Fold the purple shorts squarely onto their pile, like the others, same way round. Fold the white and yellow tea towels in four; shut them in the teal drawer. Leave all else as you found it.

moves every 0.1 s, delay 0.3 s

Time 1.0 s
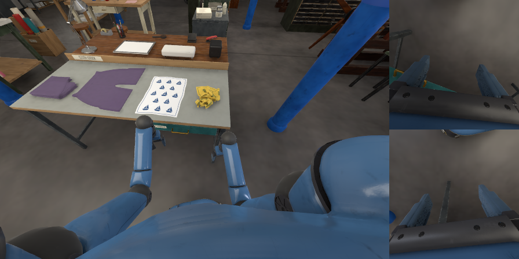C555 R544693330500600500402500480094e553650251 L442677342500600500402500480094e446643266 E489555

hold
B500501500
B501504499
B502509498
L499500500 B503514498
B504519497
B505523496
B506527495
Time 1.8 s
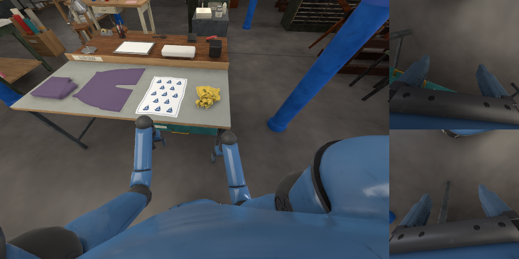C555 R544693330500600500402500480094e552650251 L442677342500600500402500480094e445643266 E489555

B507531495
B508535494
B508539494
B509543493
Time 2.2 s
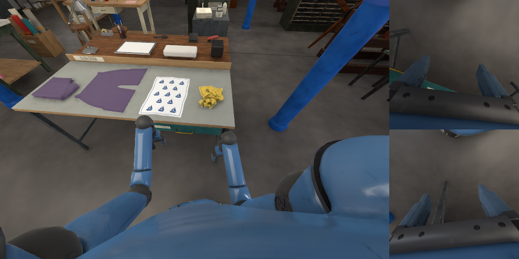C555 R544693330500600500402500480094e551650251 L442677342500600500402500480094e444642266 E489555

B510546492
B511549491
B512552491
B513556491
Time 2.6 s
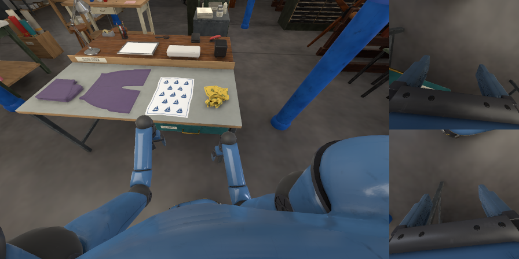C555 R544693330500600500402500480094e552650251 L442677342500600500402500480094e445642266 E489555

B513559491
B513561490
B514563489
B515565489
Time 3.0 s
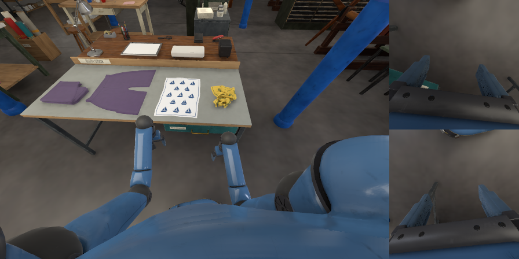C555 R544693330500600500402500480094e552650251 L442677342500600500402500480094e445642266 E489555

B515567489
B515568488
B516569488
B516570488
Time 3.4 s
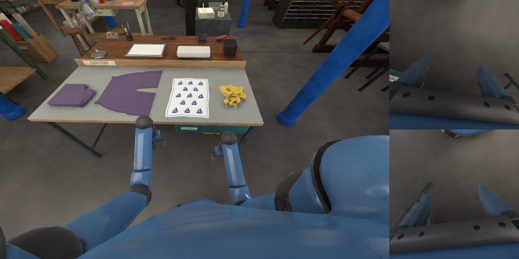C555 R544693330500600500402500480094e553650252 L442677342500600500402500480094e445643266 E489555

B516571488
B516572488
B516572488
B516571488
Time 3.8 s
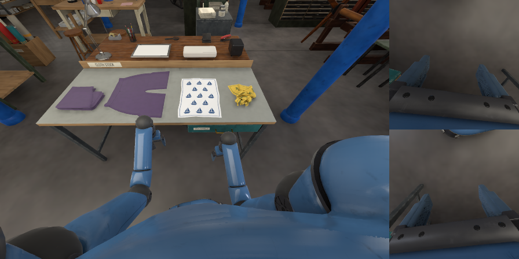C555 R544693330500600500402500480094e553650251 L442677342500600500402500480094e446642266 E489555

B516570488
B516570488
B515569488
B515568489
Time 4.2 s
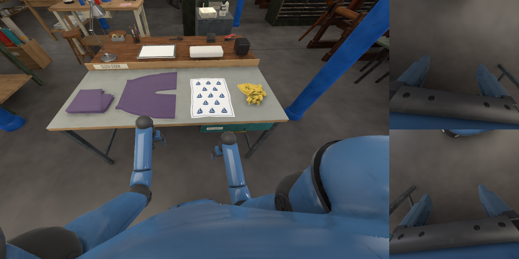C555 R544693330500600500402500480094e553650251 L443677342500600500402500480094e446642266 E489555

B515566489
B515564489
B514562489
B513560490
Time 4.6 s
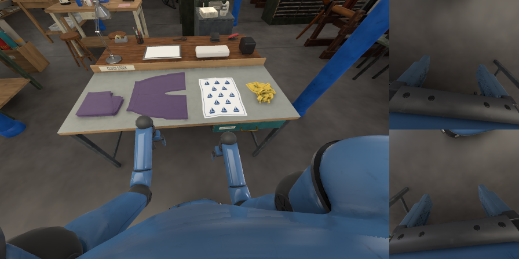C555 R544693330500600500402500480094e549650251 L442677342500600500402500480094e442642266 E489555

B512557491
B512554491
B512551491
B511548492
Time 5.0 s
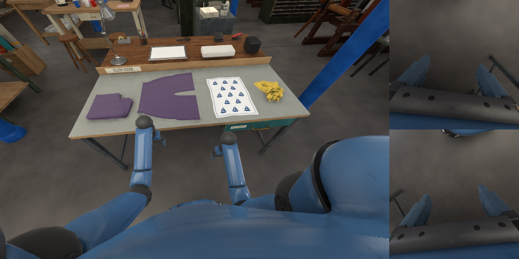C555 R544693330500600500402500480094e553650251 L443677342500600500402500480094e446642266 E489555

B510544493
B509541493
B508537493
B507533494
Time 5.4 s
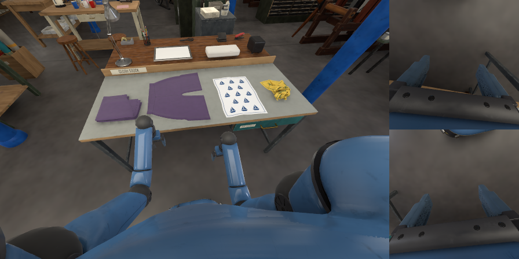C555 R544693330500600500402500480094e551650252 L443677342500600500402500480094e443642266 E489555

B506529495
B505524496
B504520497
B504516498
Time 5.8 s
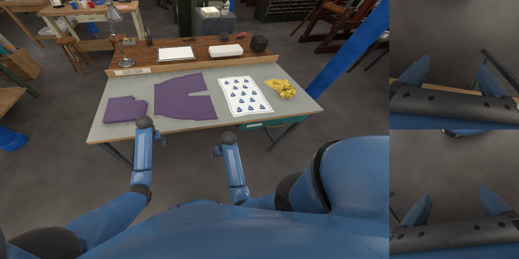C555 R544693330500600500402500480094e553650251 L443677342500600500402500480094e446642266 E489555

B503512498
B501507499
hold
hold
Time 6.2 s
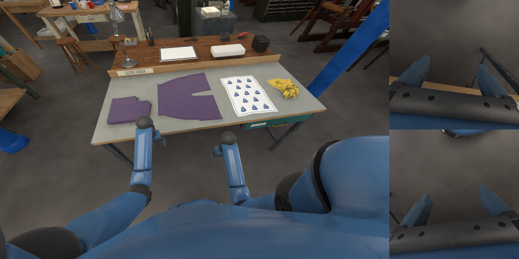C555 R544693330500600500402500480094e552650251 L443677342500600500402500480094e445642266 E489555

hold
hold
hold
hold
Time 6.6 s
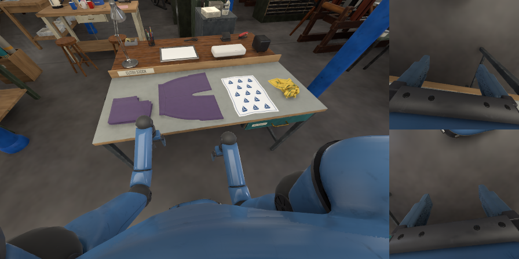C555 R544693330500600500402500480094e553650251 L443677342500600500402500480094e446642266 E489555

R499498501 L498499501
R498496504501500500493 L497499503501500500493
R496493507 L494498506
R495490510501500500484 L491497509501500500484
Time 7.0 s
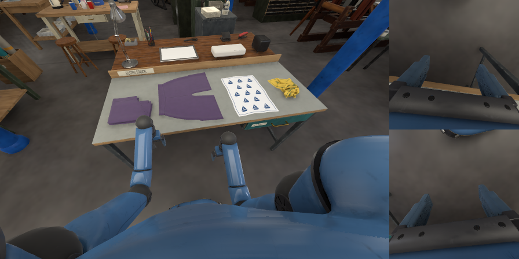C555 R544693330500600500402500480094e553650251 L443677342500600500402500480094e446642266 E489555

R492486515502500501500 L487496513502500501500
R490483518502500501478 L484496515502500501476
R490483518502500500500 L484495516502500500500
R490483518502500500492 L484495515503500500492
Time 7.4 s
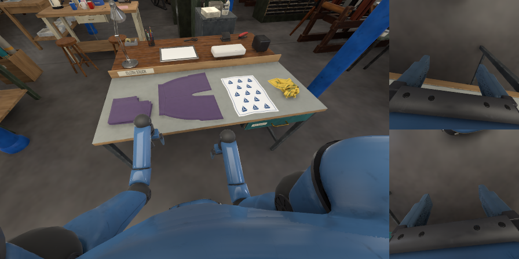C555 R542690333500600501402500480092e552650254 L440676345500600501402500480094e444642268 E489555

R490482518502500501500 L484495515503500501500
R490482518503500501491 L484495515502500501491
R490483518 L484495516502500501500
R491483518502500500495 L485496515503500500495
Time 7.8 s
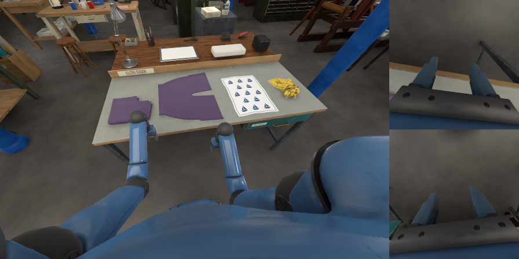C555 R538683340499600505402500480062e551649263 L433674351499600505402500480062e442639273 E489555

R492485516502500500500 L487496513503500500500
R493489512502500501500 L489497510
R495493508 L493497507
R498495505501500500500 L496498504501500501500
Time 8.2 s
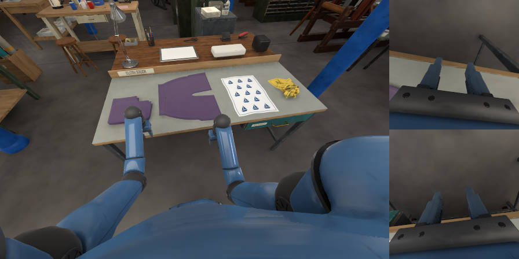C555 R534675349499600508402500480048e549647271 L426672358499600508402500481048e439636278 E489555

hold
R500499500501500500497 L500499500500500500497
R500500500500500500497 L500500500500500500497
hold
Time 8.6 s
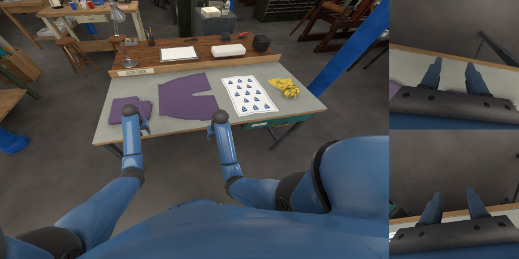C555 R532672353498599510402500481048e548646276 L422671362498599510402500480048e438634280 E489555

hold
hold
hold
hold
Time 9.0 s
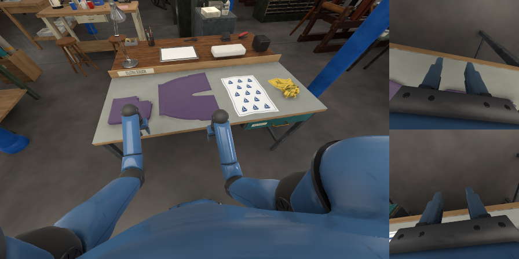C555 R531671353498599510402500481045e548646276 L422671362498599510402500480045e438634280 E489555

hold
B502498500
B507496500
R500500500 B513493500
B518491499
B522488499
B525486499
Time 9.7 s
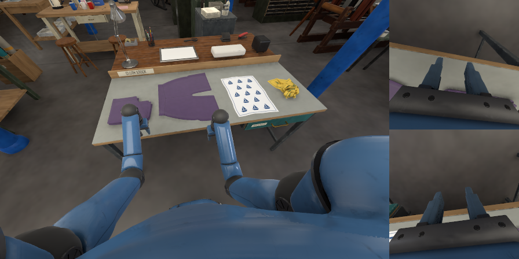C555 R532671353498599510402500481045e548646277 L422671362498599510402500480045e438634281 E489555

B528485499
B531484499
B533483499
B534482499
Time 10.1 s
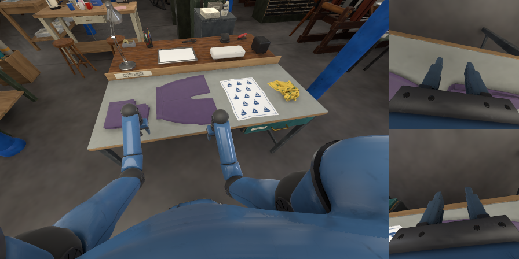C555 R531671353498599510402500481045e548646276 L422672362498599510402500480045e438634280 E489555

B534482499
B533482499
L500499499 B532483499
B530484499
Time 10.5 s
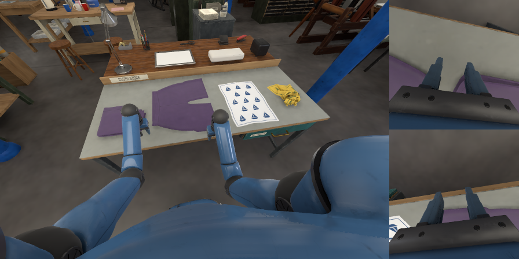C555 R531671353498599510402500481045e548646276 L422671362498599510402500480045e438634280 E489555

B527485499
B524487499
B520490500
B516492500
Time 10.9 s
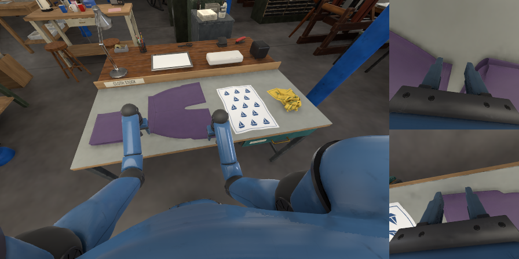C556 R531671353498599510402500481045e547646276 L422671362498599510402500480045e437634280 E489555

B511494500
B506497499
hold
hold
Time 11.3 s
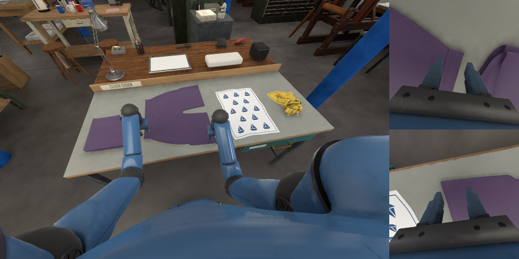C556 R531672353498599510402500481045e547646275 L422672362498599510402500480045e437634280 E489555

hold
hold
hold
R500503501 L501503501
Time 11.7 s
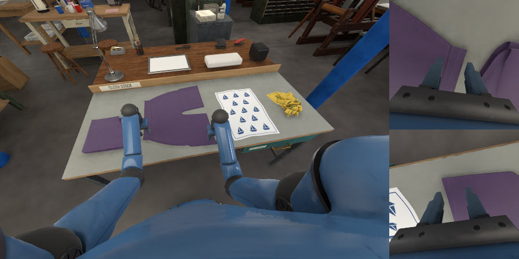C556 R531672353498599510402500481045e547646275 L422672362498599510402500480045e437634280 E489555

R500506500499500500500 L501506500499500500500
R499510499497500500500 L501510499497500499500
R499515499497500499500 L501514499497500499500
R499517500497500499500 L501517499497500499500
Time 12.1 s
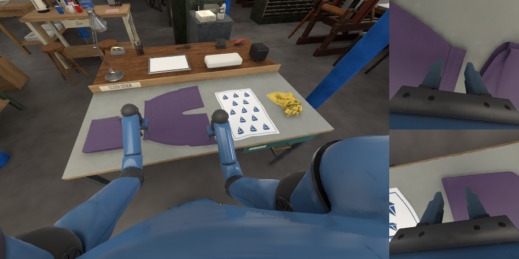C555 R531672353498599510402500481045e548646276 L422672362498599510402500480045e438634280 E489555

R499517501496500500500 L502518499496500499500
R499517501496500500500 L502517499496500499500
R499517500497500499500 L502516499497500500500
R499512499498500499500 L502512499498500500500
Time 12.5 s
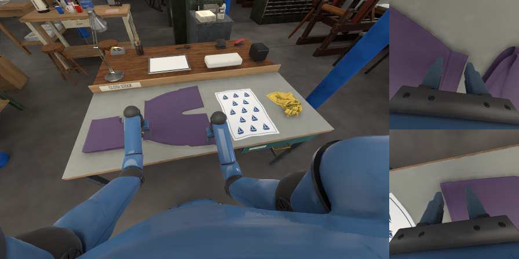C555 R531678353499600506402500480045e547646276 L423678362499600506402500480045e438634281 E489555

R499506499 L501507499
R500503500499500500500
R500501500
hold
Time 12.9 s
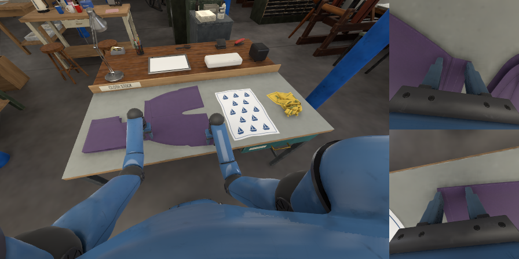C556 R530685353500600500402500481045e547646277 L423685361500600500402500480045e438633282 E489555

L501500500499500500500
hold
hold
hold
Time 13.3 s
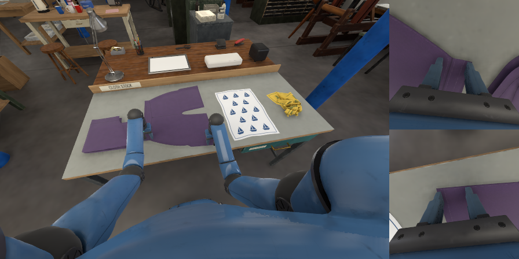C555 R530686353500600499402500481045e547646277 L423686361500600500402500480045e438633283 E489555

hold
R500500499
L499499500
R500499499
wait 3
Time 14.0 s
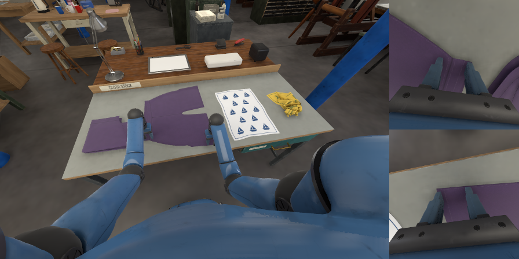C555 R530686353500600500402500481045e547646277 L424686361500600499402500480045e438632283 E489555

R500501500 L500501500
R500502500 L500502500
R500502500 L500502499
R500502500 L500503499
R500502500 L500503500
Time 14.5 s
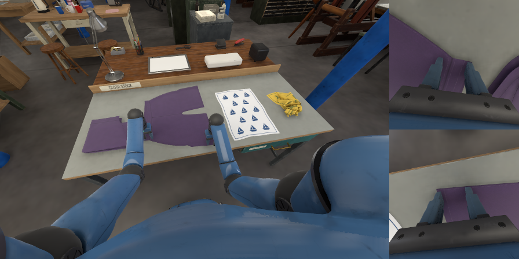C555 R530686353500600500402500480045e547646277 L423686361500600500402500480045e438632283 E489555

R500502500 L500503500
hold
hold
R500503500
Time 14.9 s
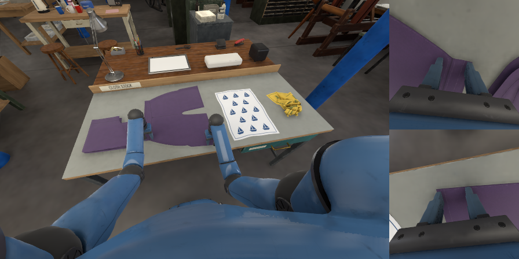C555 R530686353500600500402500480045e547646277 L423687362500600500402500480045e437632283 E489555

hold
R500502500500500500493 L500503500500500499493
hold
R500503500
R500503500499500500504 L500503499500500500504
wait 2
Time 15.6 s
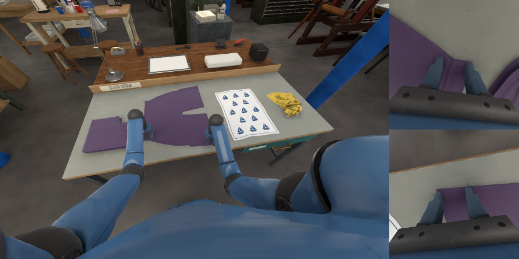C555 R530686353500600500402500480045e547646277 L423687362500600500402500480045e437632283 E489555

R500503500500500501493 L501504500499500500493
hold
R500502500
R500503500 L500503499
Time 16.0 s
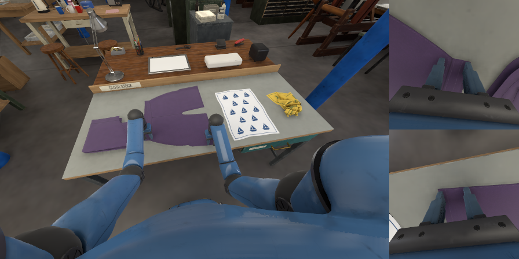C555 R530686353500600500402500480038e547646277 L423687362500600501402500480039e438633283 E489555

hold
L500504499
R500503499499500500493 L500504500499500500493
hold
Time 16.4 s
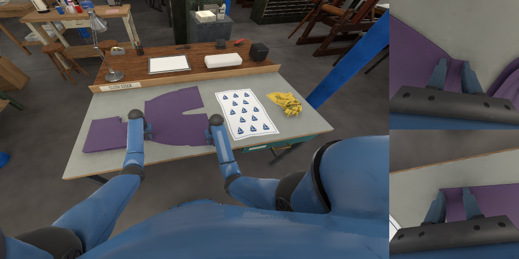C555 R530686353500600501402500480032e547646277 L423687362500600500402500480032e438633283 E489555

L501504499500500499500
hold
R500503500500500500493 L500504499499500500493
L500504499499500500500
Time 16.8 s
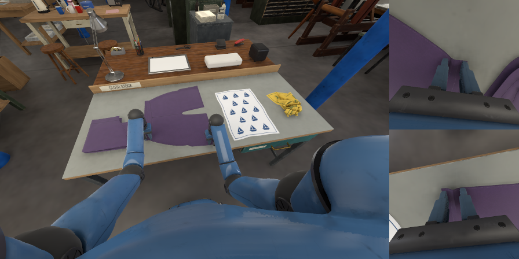C555 R530686353500600500402500480025e547646277 L423687362499600500402499480026e437632284 E489555

hold
hold
R500504500499500500493 L501503500499500500492
hold
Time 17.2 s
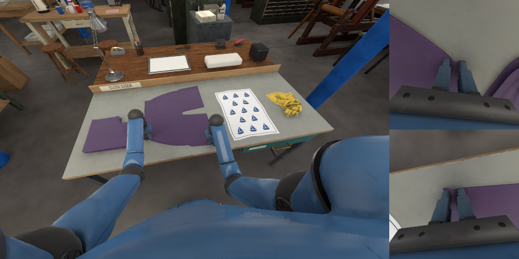C555 R530686353500600501402500480018e547646277 L423687362500600500402500480020e438633283 E489555

R500503500 L500504499
hold
R500503500499500500496 L500504499500500499495
hold
L499504499499500500500
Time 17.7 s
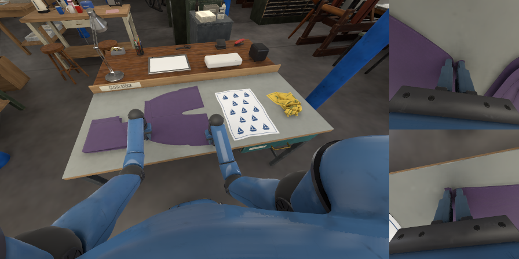C555 R530686353500600501402500480012e547646277 L423687362500600500402500480013e438633283 E489555

hold
hold
hold
R500504499
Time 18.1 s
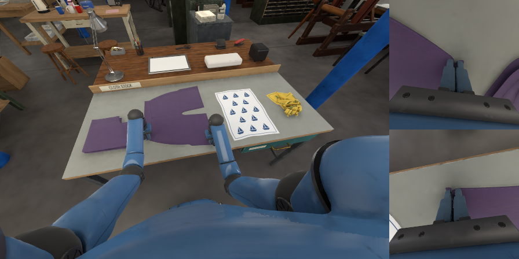C555 R530686353500600500402500480007e547646277 L423687362500600501402500481007e437633283 E489555

hold
R500503500
hold
hold
hold
hold
hold
hold
hold
R500504499
hold
R500503500
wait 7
R500504499
hold
R500503500
hold
hold
hold
hold
hold
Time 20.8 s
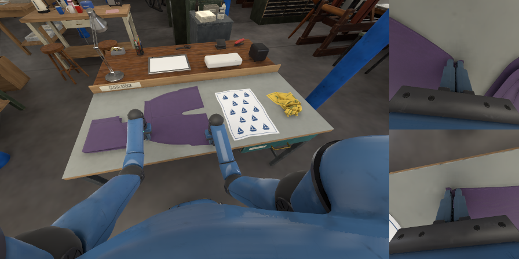C555 R530686353500600500402500480008e547646277 L423687362500600500402500481007e437633283 E489555

hold
hold
hold
hold
hold
R500504499
hold
R500503500
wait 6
R500504499
hold
R500503500
hold
hold
hold
hold
hold
R500504499
hold
hold
hold
R500501500500500500500 L500502500500500500500
R499498500501500501500 L500500500501500500500
R498492500503500501500 L501497500503500501500
R498485501505500501500 L501493500505500501500
R497479501508500501500 L502488501507500501495
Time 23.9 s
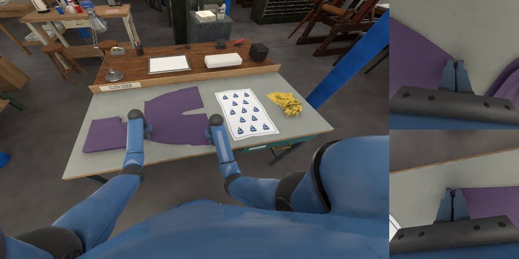C555 R530686353500600501402500480007e547646277 L423686362500600501402500481006e437633283 E489555

R497475502509500502500 L502485503508500502500
R497473504509500502500 L502484503508500502500
R497473506510500502500 L502484504509500502500
R497474508510500502500 L501485505509500502500
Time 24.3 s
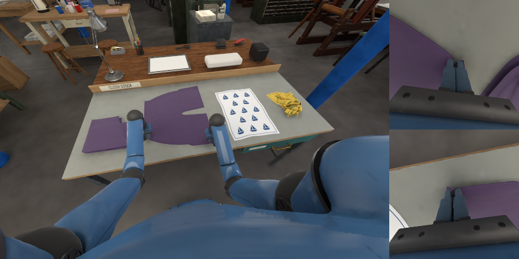C556 R529680353498600509402500480007e548647274 L424683362499600508402500481006e438635279 E489555

R497474509510500502495 L501485506509500502500
R496474510510500502500 L500485507509500502500
R496475511510500502500 L499485508509500502500
R496475513509500502500 L499485508508500502500
